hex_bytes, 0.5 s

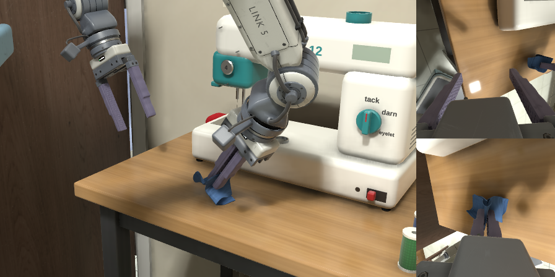R 19 345 784, -39 80 45, 56 60 -58, 4. L -140 299 967, 38 87 -30, 70 -49 -52, 80. Camera 1148, 0 33 94, 100 -1 0

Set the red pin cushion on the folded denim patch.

81A80183FBB68708C3FC0D8D74E74DA8081B7C3000
